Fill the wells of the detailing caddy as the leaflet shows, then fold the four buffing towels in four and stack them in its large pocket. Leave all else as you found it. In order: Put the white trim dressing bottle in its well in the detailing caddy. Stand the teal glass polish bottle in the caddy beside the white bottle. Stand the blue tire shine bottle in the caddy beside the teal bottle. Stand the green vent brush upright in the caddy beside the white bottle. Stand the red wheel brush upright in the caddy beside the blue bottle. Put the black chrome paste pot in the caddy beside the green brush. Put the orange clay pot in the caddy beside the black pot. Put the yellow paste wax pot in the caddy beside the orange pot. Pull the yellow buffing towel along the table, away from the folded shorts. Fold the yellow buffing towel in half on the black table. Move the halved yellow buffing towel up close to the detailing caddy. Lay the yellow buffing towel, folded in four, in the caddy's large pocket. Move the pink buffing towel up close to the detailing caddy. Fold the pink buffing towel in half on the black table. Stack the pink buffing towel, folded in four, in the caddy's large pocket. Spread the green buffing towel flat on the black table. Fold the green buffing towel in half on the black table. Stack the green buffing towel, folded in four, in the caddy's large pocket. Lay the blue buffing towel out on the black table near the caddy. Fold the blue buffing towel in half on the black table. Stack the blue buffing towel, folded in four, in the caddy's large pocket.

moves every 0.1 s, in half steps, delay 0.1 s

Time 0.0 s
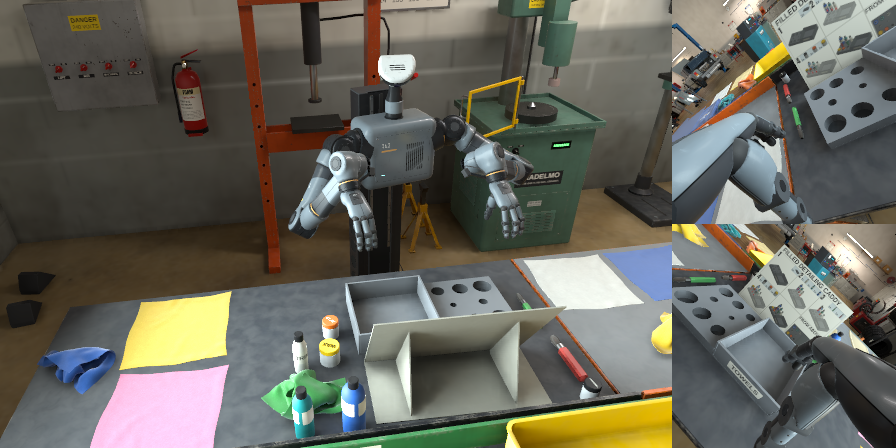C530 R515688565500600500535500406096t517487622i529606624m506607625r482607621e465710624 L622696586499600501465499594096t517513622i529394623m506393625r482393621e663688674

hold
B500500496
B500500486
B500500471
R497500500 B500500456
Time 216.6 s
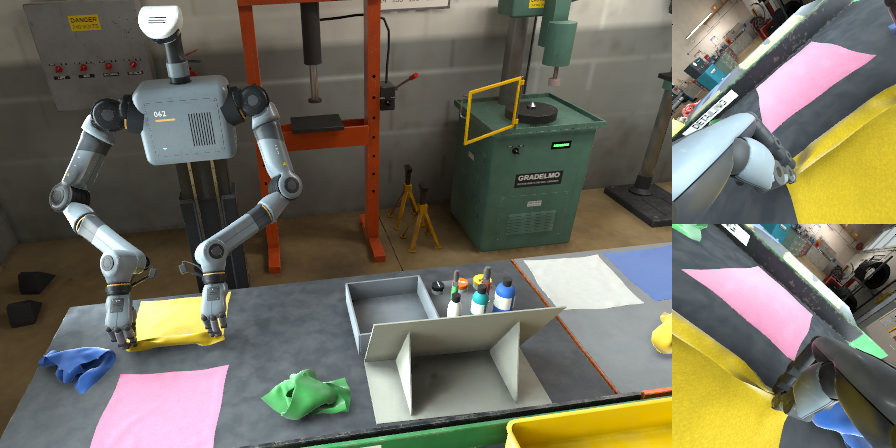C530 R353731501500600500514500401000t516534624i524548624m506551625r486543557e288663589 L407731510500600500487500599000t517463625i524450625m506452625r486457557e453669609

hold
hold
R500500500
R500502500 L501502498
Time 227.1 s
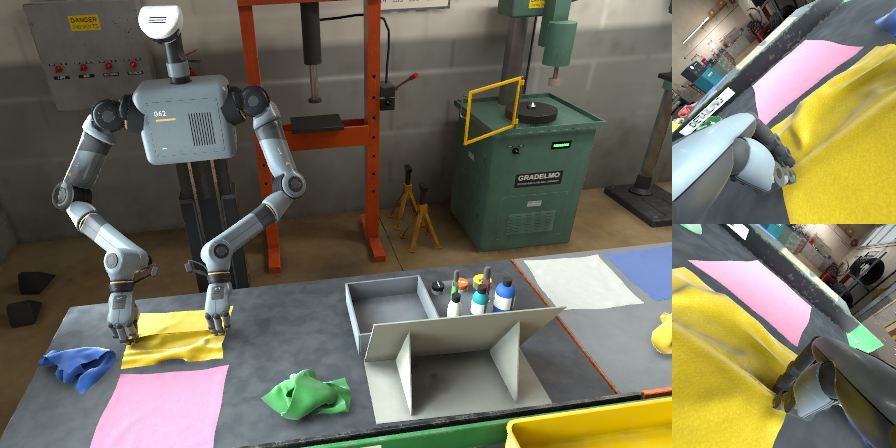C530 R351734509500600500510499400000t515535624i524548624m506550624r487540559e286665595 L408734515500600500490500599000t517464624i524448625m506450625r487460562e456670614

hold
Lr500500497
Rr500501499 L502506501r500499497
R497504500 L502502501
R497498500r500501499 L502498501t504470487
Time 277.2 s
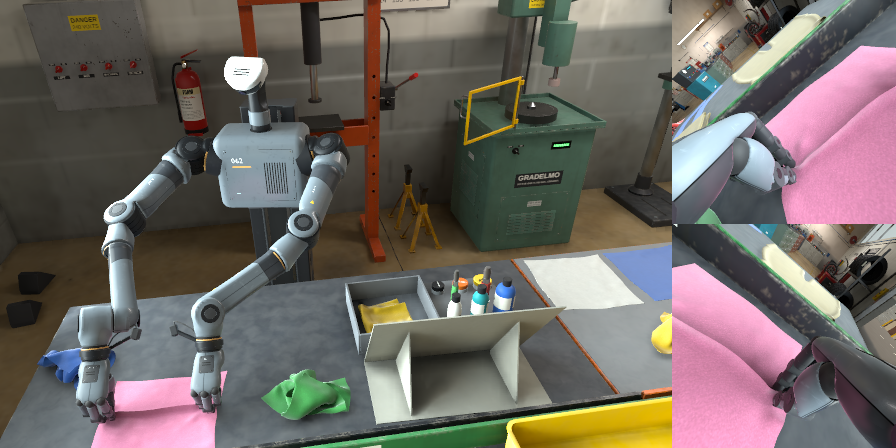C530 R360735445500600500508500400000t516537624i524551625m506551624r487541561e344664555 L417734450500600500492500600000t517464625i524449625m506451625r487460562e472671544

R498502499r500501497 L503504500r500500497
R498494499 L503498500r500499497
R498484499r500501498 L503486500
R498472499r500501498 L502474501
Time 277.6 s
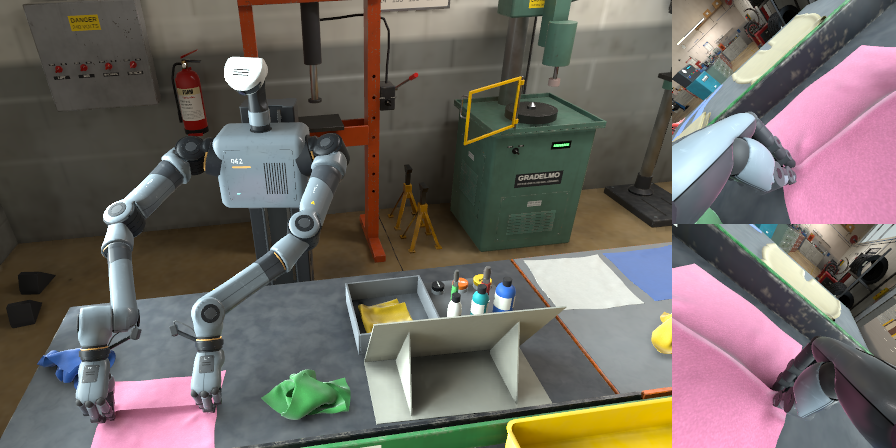C530 R360734445500600500508500400000t516537624i524551625m506550624r487542558e343664555 L417734450500600500492500600000t517464625i524449625m506451625r487459559e473671544

R499466502e486478502 L502468501r500499499e519488489
R500464503r500501499 L502466501
R499464504 L503464502r500499499
R501462506 L503460505
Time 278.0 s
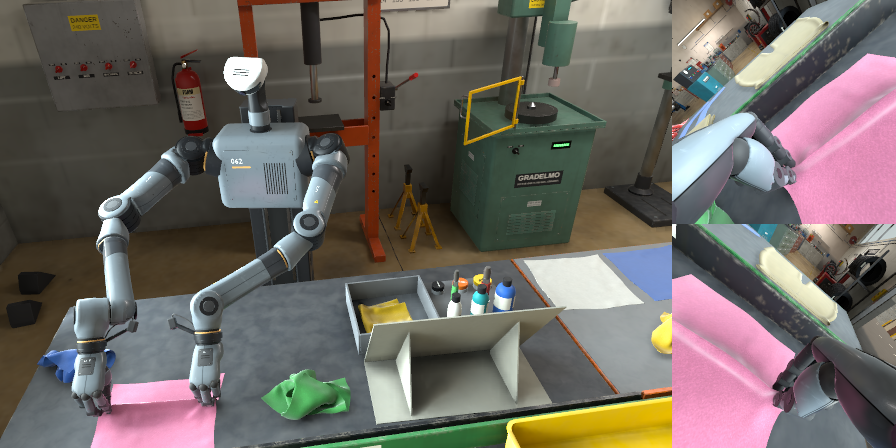C530 R360728445500600500508500400000t516537624i524551625m506550624r486543556e340660556 L417728450500600500492500600000t517464625i524449625m506451624r487458557e476669542

R503454510500502500500 L507456508500502500500
R505450517 L507452511
R508452519500504500500 L507452513500504500500
R505458517 L507456513
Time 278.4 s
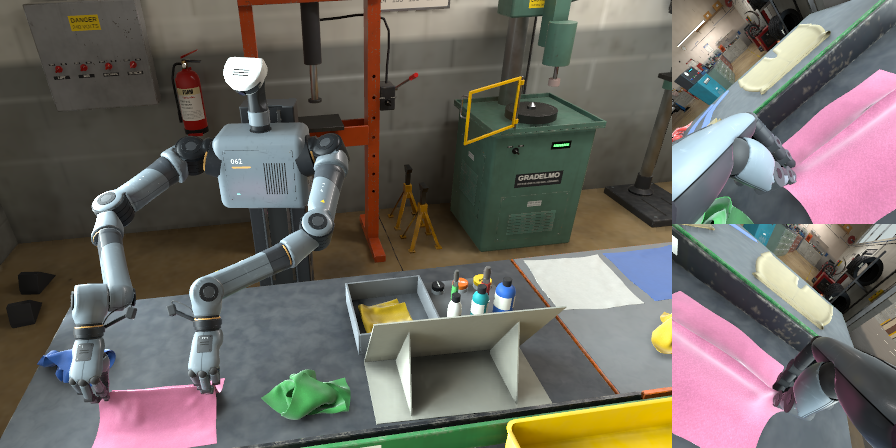C530 R360718447500600500507500400000t516537624i524551625m506550624r486543556e336657558 L418718451500600500493500600000t517464625i524449625m506451624r486458556e482668540

R503470512 L505470509
R502482507 L502482504500502500500
R502492501501502498500 L502492501
R500498500
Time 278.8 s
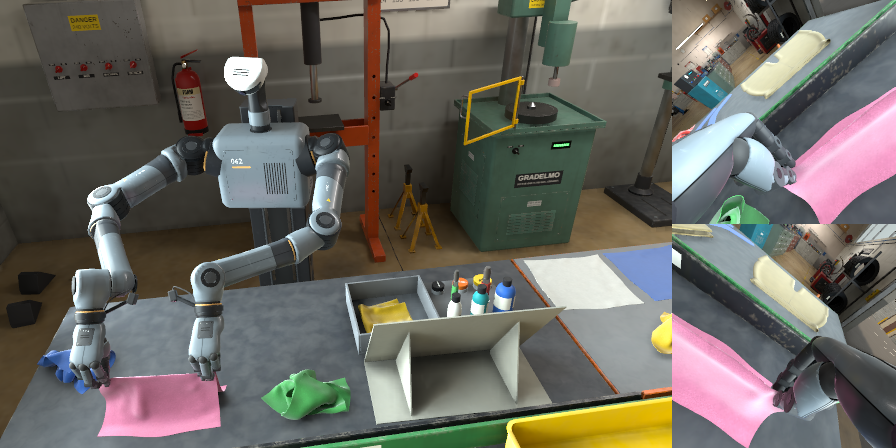C530 R361711450500600500506500400000t516537624i524551625m506550624r486543556e332654560 L419711453500600500495500600000t517464625i524449625m506451624r486458556e486667539

R500500500500500500500
hold
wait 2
R499498502 L500498500
R500486500e500482500 L500486500e501482498
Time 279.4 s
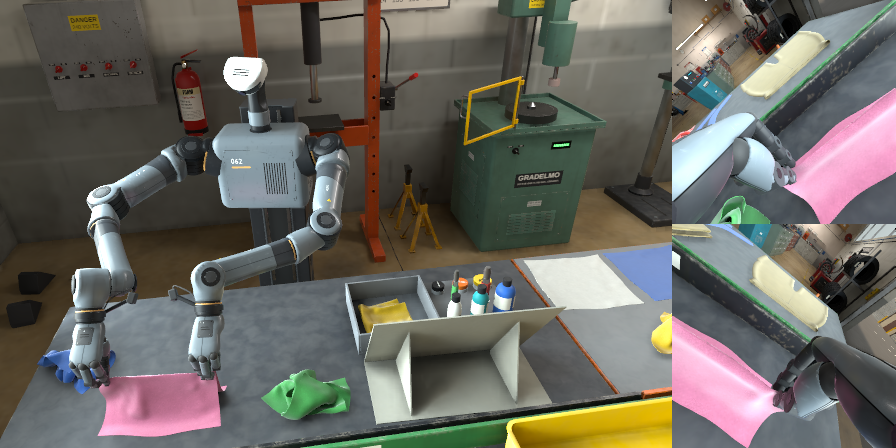C530 R361711450500600500505500400000t516537624i524551625m506550624r486543556e332654560 L419711453500600500495500600000t517464625i524449625m506451624r486458556e486667539

R500470500e500464500 L502470501e501464498
R499454502e500454500 L502454501e500454500
R500448503e499452502 L500448503e500452500
R502444501e497450500 L502444501e500452497
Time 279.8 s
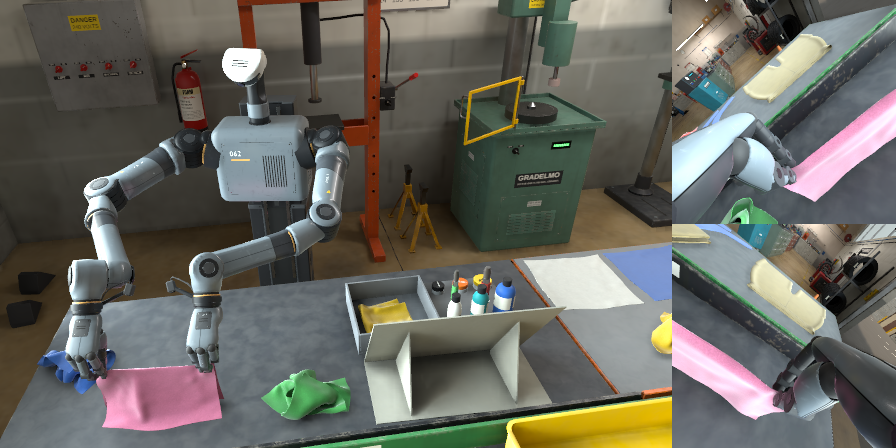C530 R361703450500600500505500400000t516537624i524551625m506550624r486543556e332648560 L419703453500600500495500600000t517464625i524449625m506451624r486458556e487661539

R500452500e500454500 L500452500e501454498
R499462502e500460500 L500460500e500458500
R500472500e503464500 L500470500e499462502
R500486500
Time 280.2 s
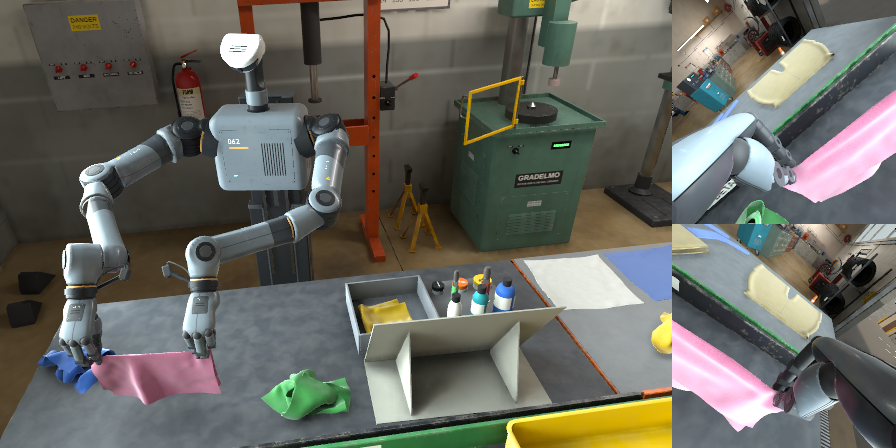C530 R361693450500600500505500400000t516537624i524551625m506550624r486543556e332637561 L419693453500600500495500600000t517464625i524449625m506451624r486458556e487651539

hold
hold
hold
hold
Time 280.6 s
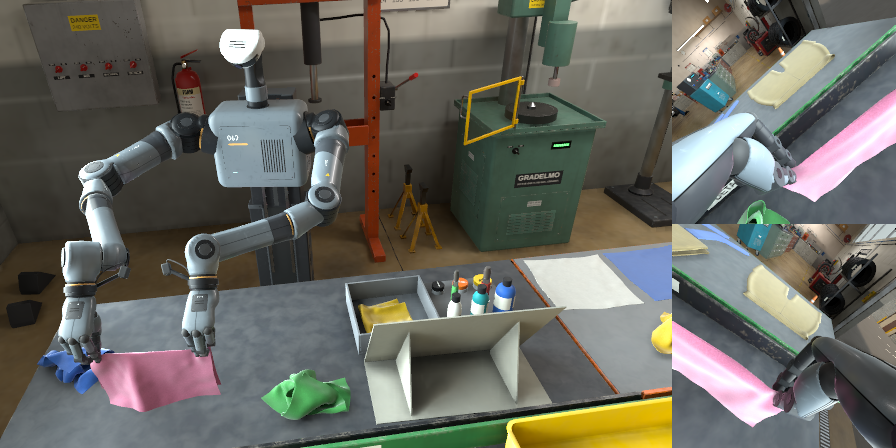C530 R361693450500600500505500400000t516537624i524551625m506550624r486543556e332635560 L419693453500600500495500600000t517464625i524449625m506451624r486458556e486648539

hold
hold
hold
hold
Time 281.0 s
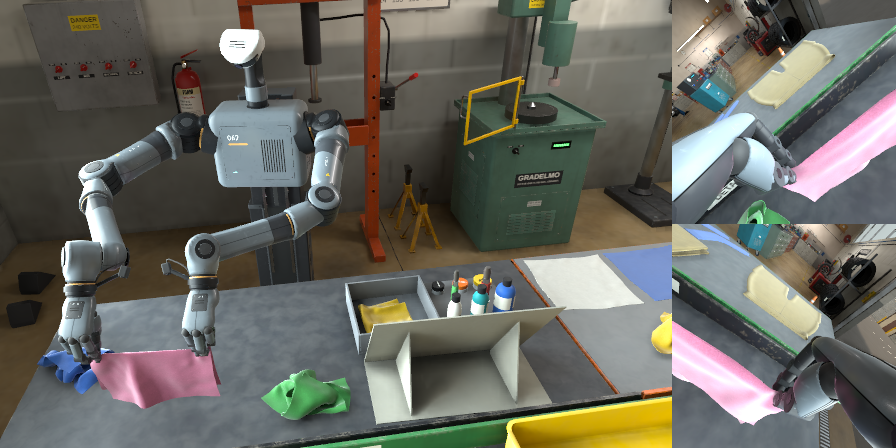C530 R361692450500600500505500400000t516537624i524551625m506550624r486543556e332635560 L419692453500600500495500600000t517464625i524449625m506451624r486458556e487648539

hold
hold
L502498501
hold
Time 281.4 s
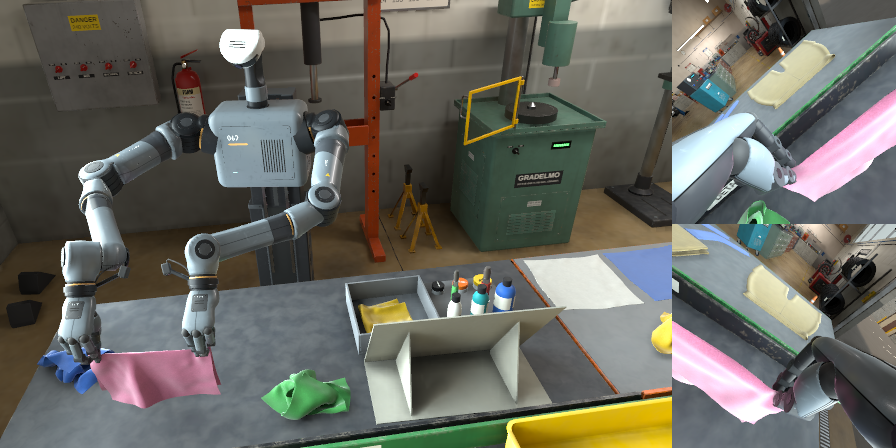C530 R361692450500600500505500400000t516537624i524551625m506550624r486543556e332635560 L419692453500600500495500600000t517464625i524449625m506451624r486458556e487648539

hold
hold
hold
hold
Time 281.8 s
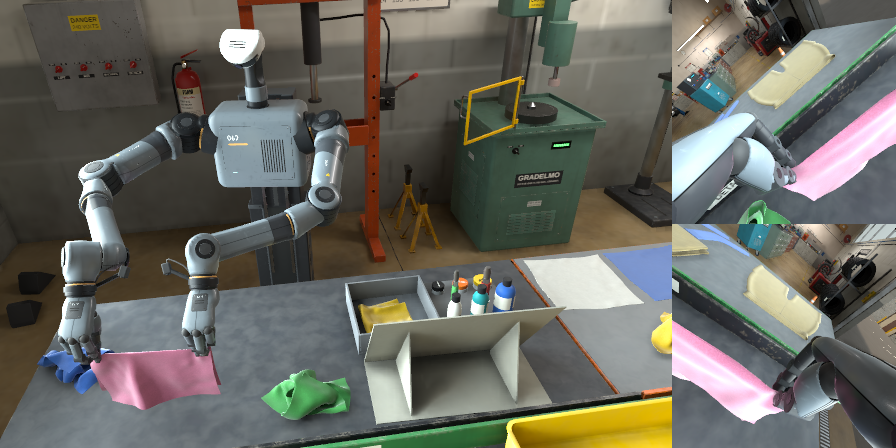C530 R361692450500600500505500400000t516537624i524551625m506550624r486543556e332635560 L419692453500600500495500600000t517464625i524449625m506451624r486458556e487648539

hold
hold
hold
hold
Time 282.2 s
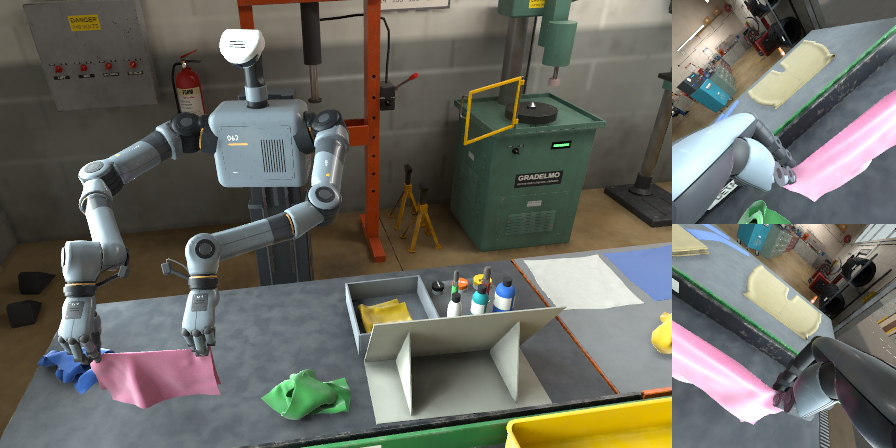C530 R361692450500600500505500400000t516537624i524551625m506550624r486543556e332635560 L419692453500600500495500600000t517464625i524449625m506451624r486458556e487648539

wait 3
R504498508 L503500505
R506498518500502500500 L507500511500504500500
R511500532500506500500 L512500520500506500500
R518502542500508500500 L517500527500508500500
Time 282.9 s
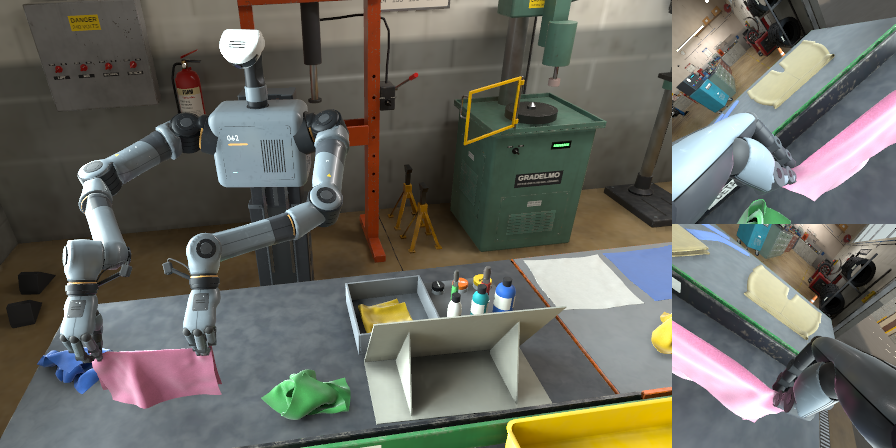C530 R362692452500600500504500400000t516537624i524551625m506550624r486543556e331635562 L419692454500600500496500600000t517464625i524449625m506451624r486458556e488649539

R520502549500510500500 L521500532500510500500
R521500550500510500500 L521502532501510498500
R522502553500510500500 L521504532501510498500
R520504552500510500500 L521502532502510501500
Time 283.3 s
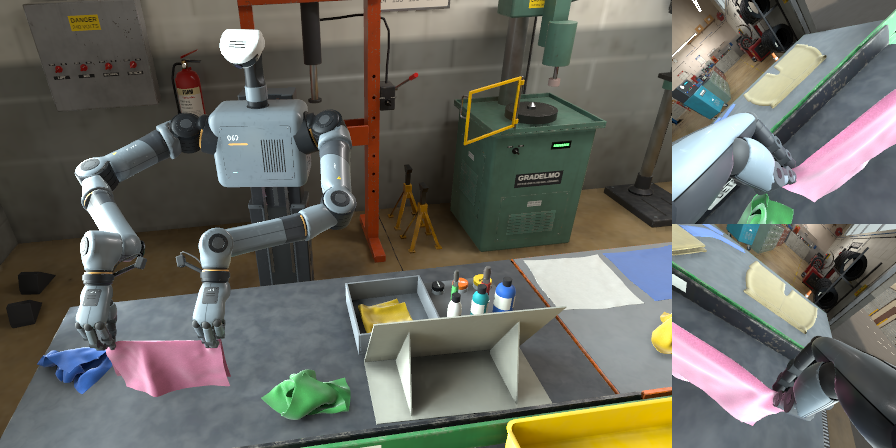C530 R366693462500600500497500400000t516537624i524551625m506550624r486543556e326636568 L423693461500600500503500600000t517464625i524449625m506451624r486458556e497652541

R520502552501508498500e483494522 L519502533502510501500
R523502552503508500500e485490519 L519502533501510498500
R520504552502510501500 L521502532501508498500t504469487
R520502552500510500500 L519502531500508500500
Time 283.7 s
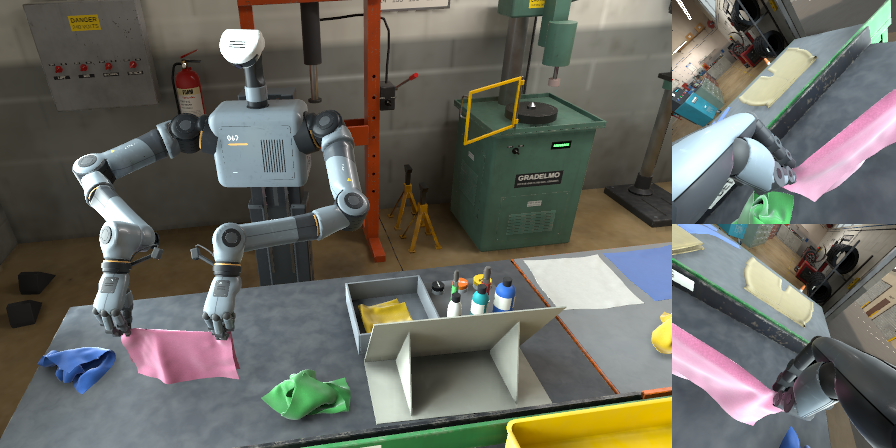C530 R371693474500600500490500401000t516537624i524551625m506550624r486543556e322635573 L428693468500600500511500599000t517464625i524449625m506451624r486458556e506655544

R520502552500510500500 L518502532500510500500
R521502550500510500500 L519502533501510498500e538500513
R520502549503508500500 L521502532503510500500
R519502546503508500500 L519502528502510501500
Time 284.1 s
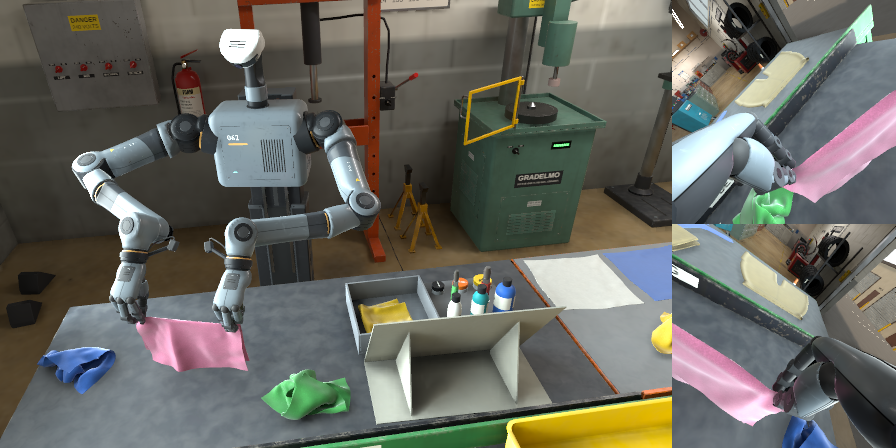C530 R375694485500600499482499402000t516537624i524551625m506550624r486543556e319635578 L432694475500600500517500598000t516464625i524449625m506451624r486458556e514657547

R514502534500506500500 L515502520500506500500
R508502522500504500500 L508500512500504500500
R503502510 L503500505
hold
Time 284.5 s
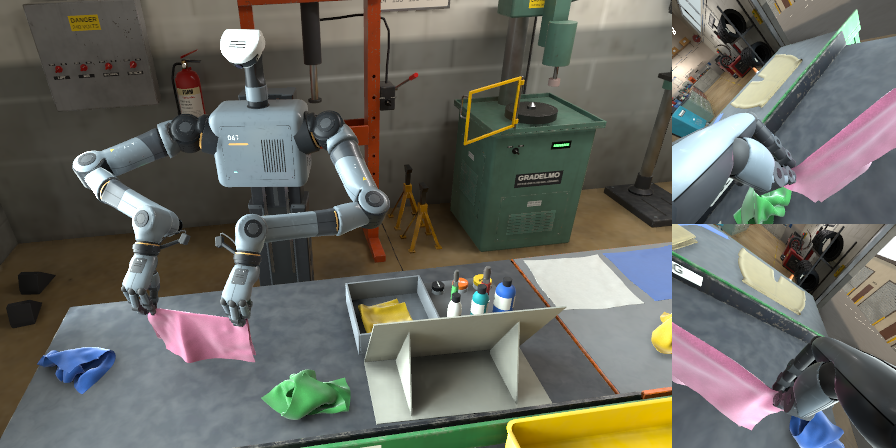C530 R378694492500600499477499403000t516537624i524551625m506550624r486543556e318636580 L435694480500600500522500597000t516464625i524449625m506451624r486458556e519657550

hold
L500500500
hold
hold
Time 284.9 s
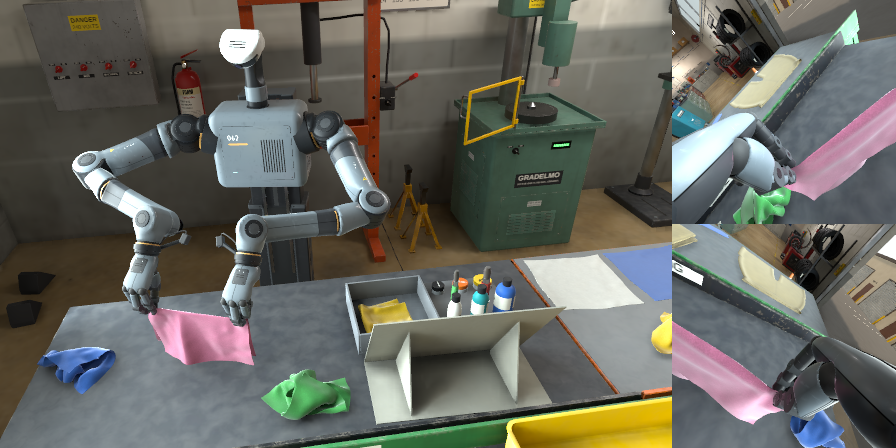C530 R378694493500600500477500403000t516537624i524551625m506550624r486543556e318636580 L435694480500600500523500597000t516464625i524449625m506451624r486458556e519657550

hold
hold
B500500505
B500500518
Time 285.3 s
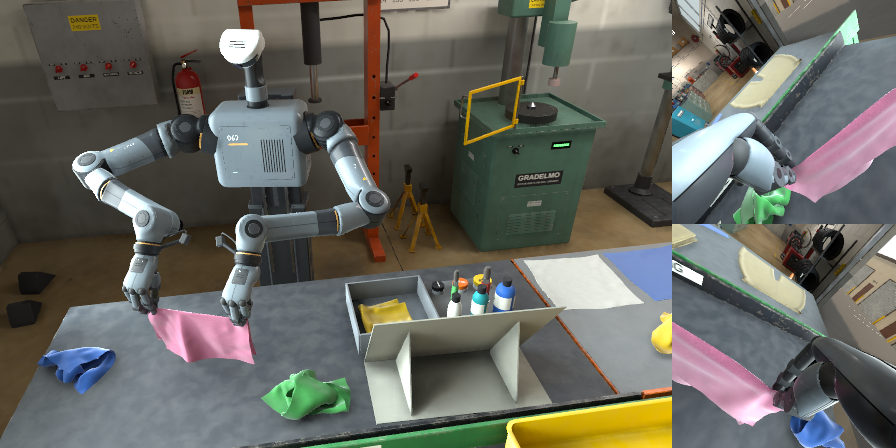C530 R378694493500600500477500403000t516537624i524551625m506550624r486543556e318636580 L435694480500600500523500597000t516464625i524449625m506451624r486458556e519657550

L503500500 B500500536
R504498501 L506500499 B500500552
R507498501 B500500562
R506500499 L507500501500500500500 B500500566
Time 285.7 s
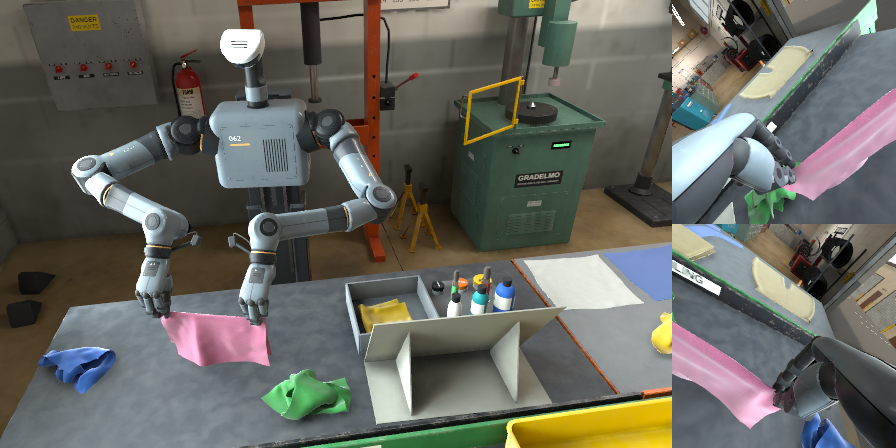C530 R391694488500600500486500401000t516537624i524551625m506550624r486543556e323636569 L449694480500600500514500599000t516464625i524449625m506451624r486458556e526657558

B500500566
B500500561
B500500552
B500500538
